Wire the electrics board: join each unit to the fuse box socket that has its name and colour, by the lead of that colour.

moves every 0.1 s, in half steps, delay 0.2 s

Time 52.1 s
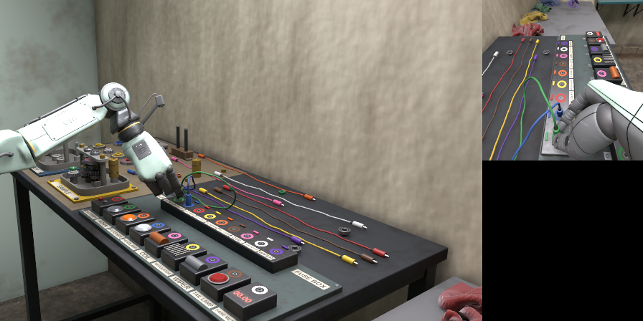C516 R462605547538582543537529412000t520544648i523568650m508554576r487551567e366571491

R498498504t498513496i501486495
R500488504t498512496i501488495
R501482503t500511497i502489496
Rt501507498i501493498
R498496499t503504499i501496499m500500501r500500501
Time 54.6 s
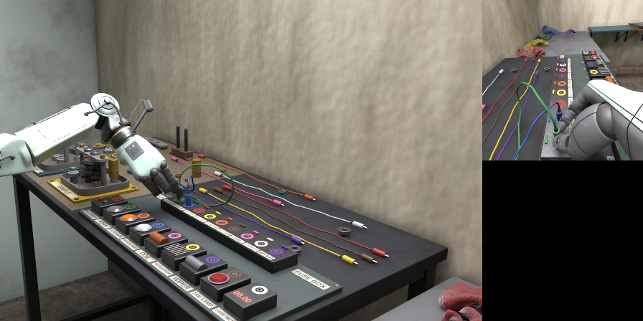C516 R462605547552581529538508408000t517543649i522568649m509554576r487552567e368571489

R501510503
R504512502
hold
hold
R502506501498500504500t500510497i501491497
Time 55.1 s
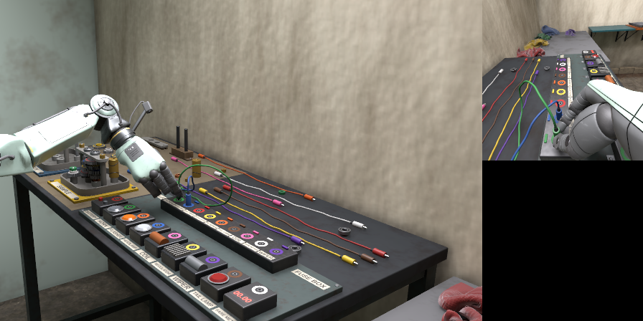C516 R462605548552580529538508408000t517543649i522567649m509554576r487552567e368570489

R502502501495500506500t500503499i500497499
R505500503487498516500t500499500i500501500
R506496505478498525500
R506490505472500529500i500501500
R506486505473500527500t500499500i500501500
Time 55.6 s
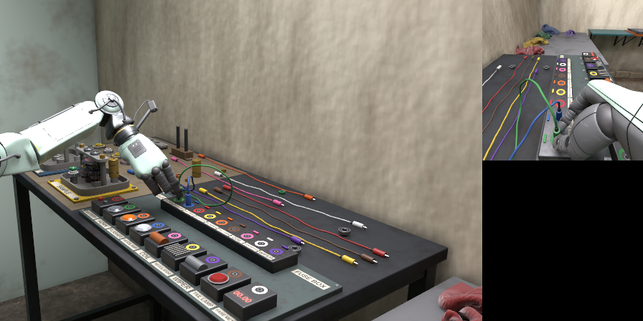C516 R462605547545586524538505408001t517542649i522569649m509554576r487552567e370571491

R504488504485500517500t501497500i500503500
Rt500496500i499504500
Rm500500501r500500501
Rt501497500m500500502r500498505
R502498501t502504500m499498514r500497512
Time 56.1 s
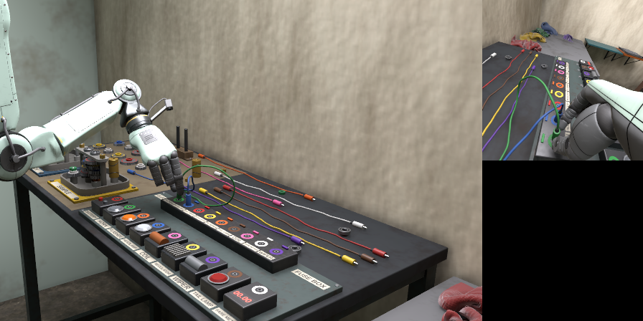C516 R462603548531595510538497408006t517539649i522573650m509554576r487552567e378572503

R509484504t502507500i500497501
R513472506t501506500
R509480504t500505500i500496500
Rt501505500i501494500
Rt500505500i501494500
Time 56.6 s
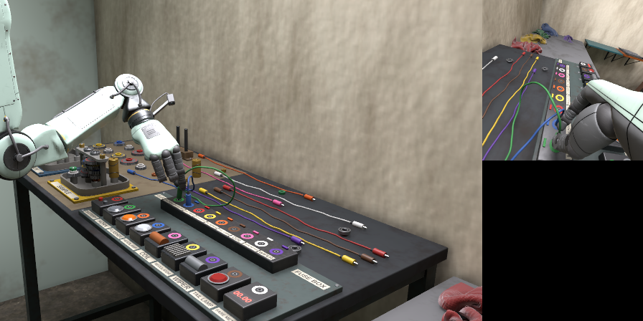C516 R464599549531594510538498408000t519544649i521571651m508552589r487549579e379571504

R500502500t500505500i501494500
R496508500t500504499i500495499
R492514498t501511496i502488496m500500497r500500498
R491522496t501517494i503482494m500500496r500500496
R493528496t501518494i503481493
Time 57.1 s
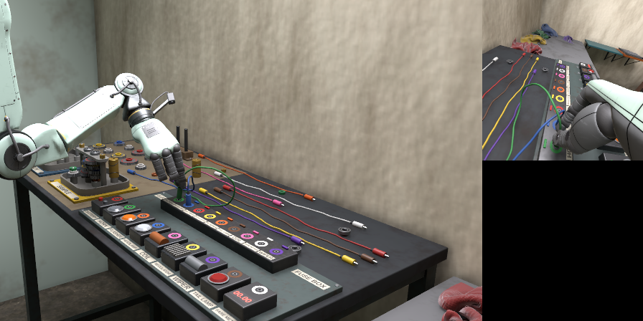C516 R464600549532594510538497408000t520547649i522567651m508552590r487549579e380571505

R496534500m500500496r500500497
R497536501i503480493m500500496r500500497
R499532497r500500497
Rm500500496r500500497
R499532497r500501497
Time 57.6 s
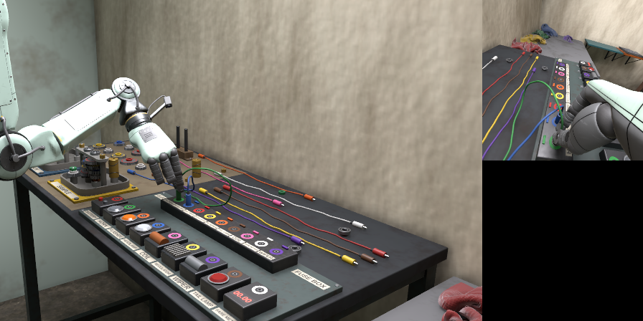C516 R463602549533594511538497408000t521548649i522567651m508552583r487549574e378571503

Rm501500496r500501497
R499530497498500504500
R497522496502500496500t500510496i502488495m500500501r500499501
R497512496505500485500t499497499i500501498m500500507r500499506
R497506496508498479500t499488499i499511499m499500511r500499507
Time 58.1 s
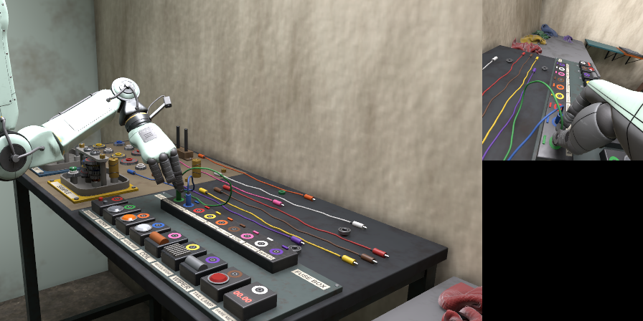C516 R463602549534593511538497408000t521548649i522567651m509552578r487550570e378571503

R493498496510498480500t499487500i499512499r500499507
R481476493506500487500t499487500i499511500m500500504r500500505
R468452488499498497500t499495500i499504500m500500501
R466432487491488504500t500499500
R475418487484480510500i500499500
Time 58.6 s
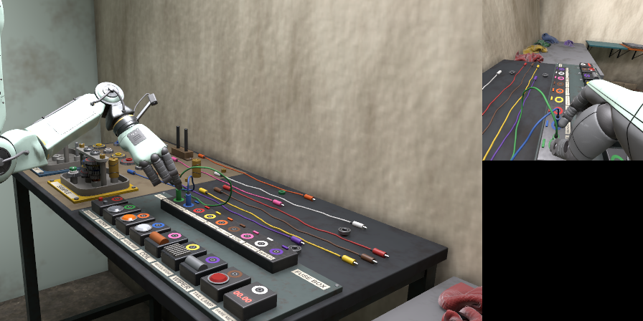C516 R460598548547587517538497408013t520534648i521579650m508552589r487548579e373571495

R498410486480476512500
R523410485479474514500
R540414482479474514500
R548418480479476512500
R557426475479476510500
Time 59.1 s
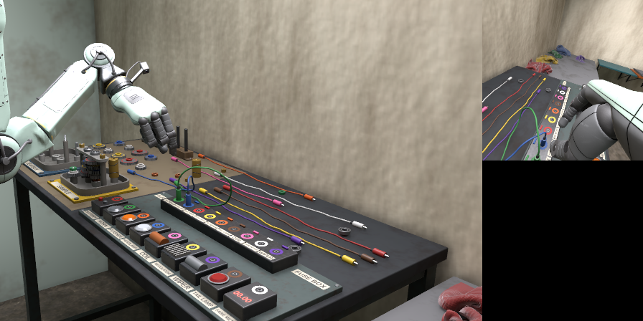C516 R459575543534593511557489419013t519534648i521578650m508552589r487549580e375572498

R569434470479474510500
R578448465478474509500
R586466463476474508500
R590482460475474510500
R590492460476474508500
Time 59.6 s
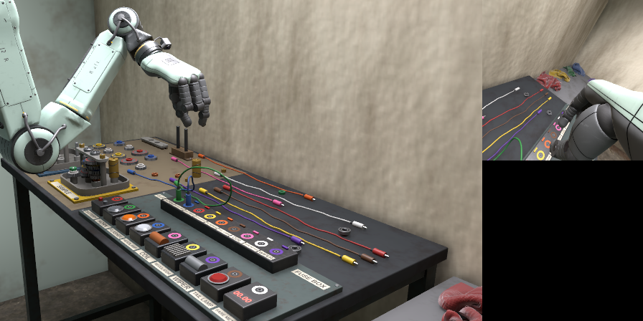C516 R476557535522597499577482439013t519534648i521578650m508552589r487549580e390570512

R592500459476474508500
R592502459476474508500
R591510461477474506500
R589522462477474506500
R581542464476476508500
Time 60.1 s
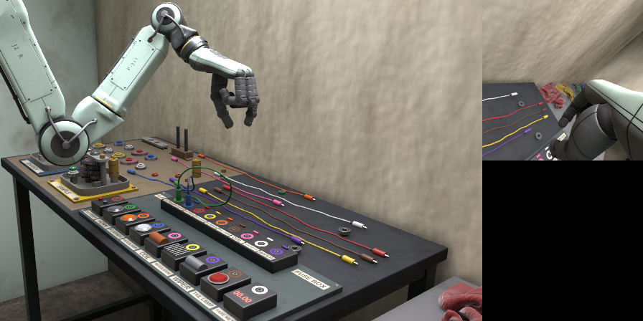C516 R501556522515597481591479464013t520534648i521578650m508552589r487549580e406566515

R571560471475476505500
R558578478475474505500
R547592483475474505500
R536600487475476505500
R530602490473476504500
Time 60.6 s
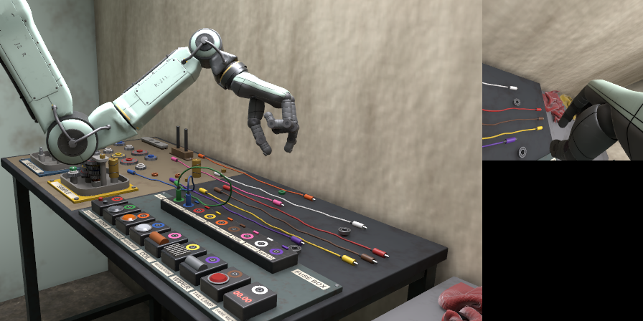C516 R521570513514592462598482492013t520534648i521578650m508552589r487549580e412564512

R529602492472476506500
R526604493474478507500
R521596495478482504500
R513586497484486501500
R504556502493490501500
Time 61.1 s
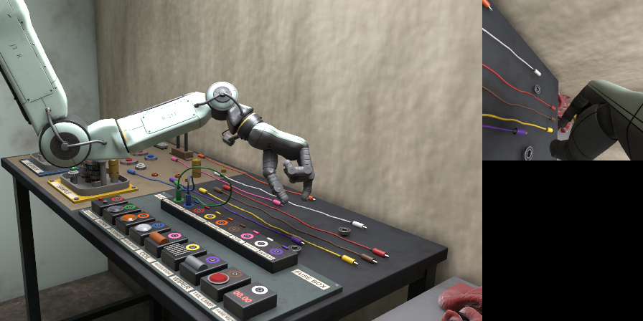C516 R530596508517580443598490515013t520534648i521578650m508552589r487549580e410566510

R496524503
hold
hold
hold
hold
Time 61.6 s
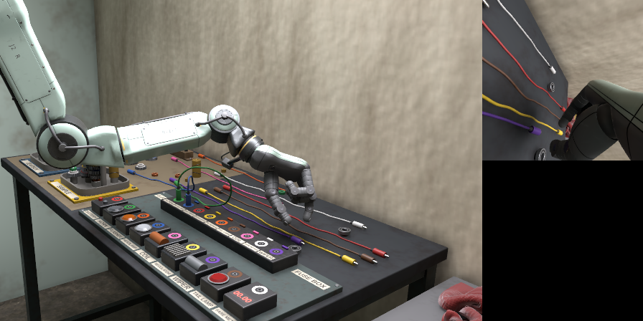C516 R531605508520577440597492521013t520534648i521578650m508552589r487549580e409566509

R498512504490494497500t500502500i500499500
R495522506481490493500
R492528507478486491500t500506499i500494499m500500498r500500498
R492530507475484492500t500501500i500499500m500500501r500499500
R493532505473484491500t500502500i500498500m500500501r500500499
R495530506475484492500t501507498i501493498m500500498r500500498
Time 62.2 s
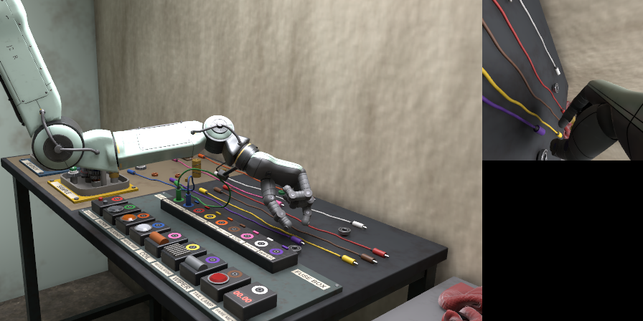C516 R531609509527569433595490529009t520536648i521577650m508552589r487549580e405567509

R496532504483488494500t500499500i500501500m500501500r500500501
R497530501493496496500t500497501m500500501r500500501
R496518498496502498500i499505502
R495504497498506499500
R495502497498512499500
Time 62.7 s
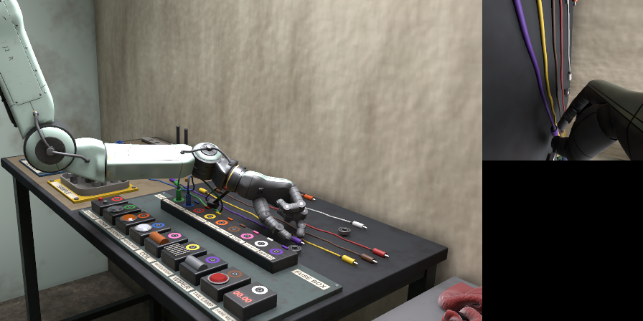C516 R530617509539554425591491541006t520538648i521575649m508553589r487548579e402568509

R496500496496518498500
R496500496496518498500
R496502498497516501500
R501502503497510501500
R504502504496504498500
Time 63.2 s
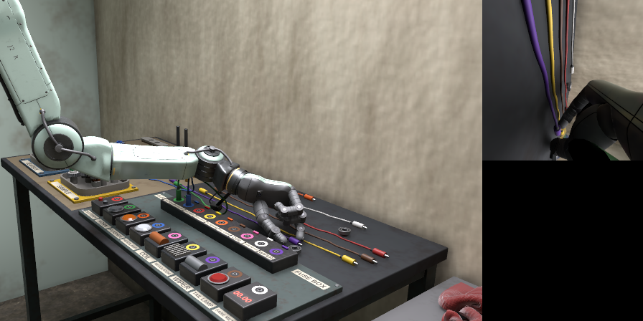C516 R528617508530551420595491530010t520536649i521577651m508552590r487548579e405567512

hold
hold
hold
hold
hold
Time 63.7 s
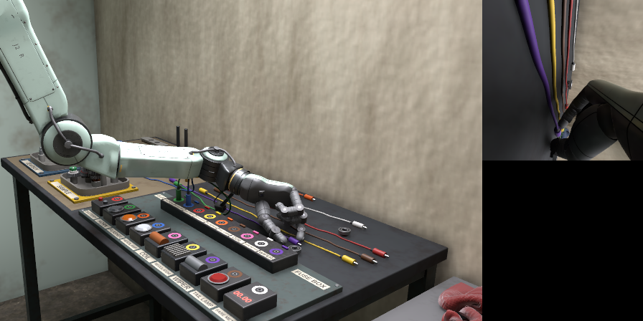C516 R529618509527550417596491526010t519536649i521577651m508552590r487548579e408566514

hold
R500506500t500504500i500495500
R500510500t500506500i501494500
R500508500i501493500
Rt503506500i501493500
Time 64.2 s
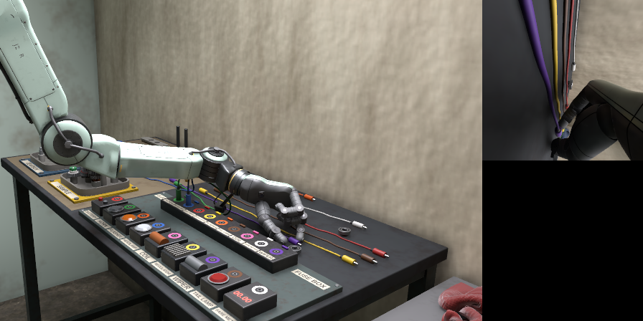C516 R529618509527550417596491526007t517537649i521575651m508552590r487548579e408566514

Rt503506500i501492500
Rt503501500i501494499
Rt502505498i501493497m500500499
Rt503509497i502489496m500500496r500500497
Rt503512496i502487495r500500496
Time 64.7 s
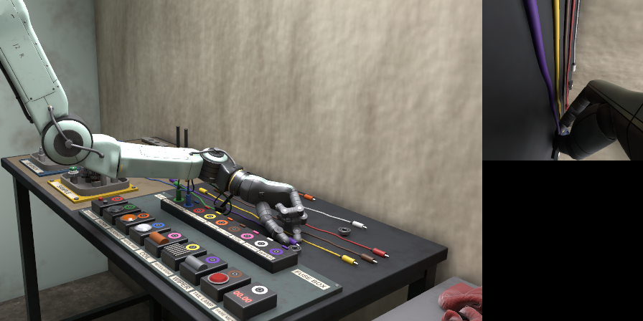C516 R529618509527549417596491526001t517541649i521570652m508552590r487548579e408565514

R498506499499500502500t503510497m500500496
Rm500500496r500500497
R498504499m500500496r500500497
R498500499m500500496r500500497
R498496499t502509498i502487496m500500496r500501497
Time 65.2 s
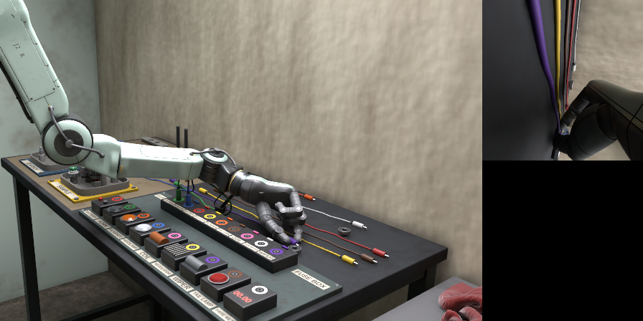C516 R529618509527549417596491526000t518543648i521570651m508552584r487548575e409565514

R498490499m500500496r500501497
R500482500t501507498i502490497m500500496r500501497
R500474500t500505499i501494499m500501498r500501498
R500472500i501494498m500501500r500501500
R500482500m500500502
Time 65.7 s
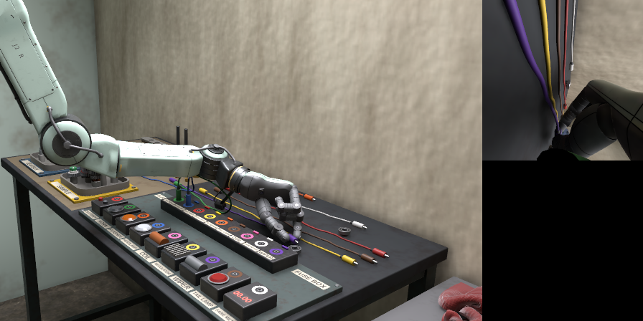C516 R529615509527549417596491526000t519542649i522569651m508553578r487550570e408566514

R500492500m500500503r500500502
hold
hold
R507478490510500503500
R513456482521500506500
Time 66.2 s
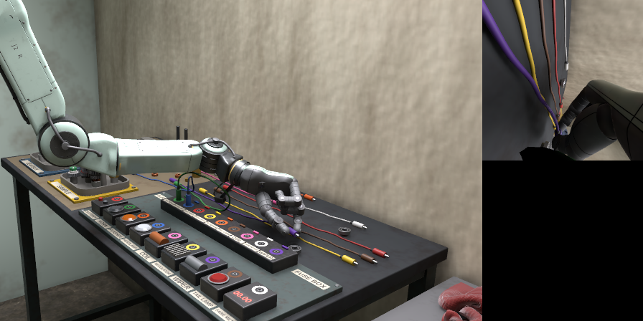C516 R529612509527549417596491526001t518541649i522569651m508553580r487550571e407566513

R514444476526500506500t500507498i501493498
R514442476526500506500t500508498i501492498m500500499r500500499
R516442477528500507500m500500498r500501498
R517440475528502507500t501509497i501490497m500500497r500501497
R522432469530510504500t502510497i502489497
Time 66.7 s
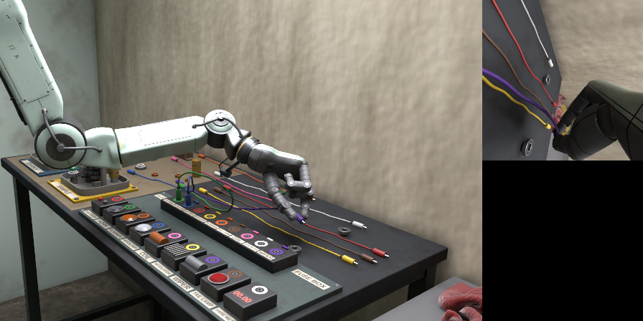C516 R532600504524567429597491524000t518542649i522568651m508553580r487550571e407566510

R530422463530516499500t502511496i502489496m500501498
R536422455530520497500t501509497i501491497r500501499
R539428448530520497500t501510497i501490497m500500499
R542436438530520497500t501509497i501492497m500500499
R541440436530522497500t501506498i501494498
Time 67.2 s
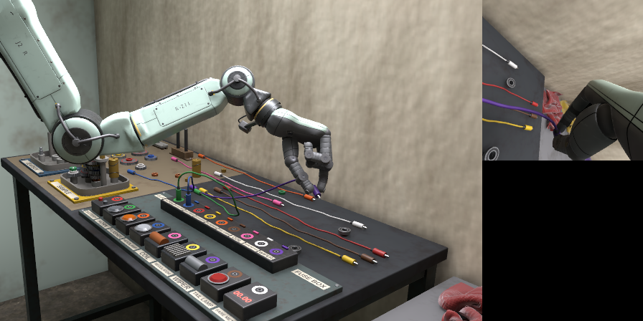C516 R540581495516585449599487509000t517542648i522567650m508554577r487552568e418562507

R523430445530522497500t501505499i501496499m500499502r500499502
R502418461531520496500m500499503
R476418477530520495500m500499503r500498503
R456426485529522496500i501494498m500500502
R437450488530522497500
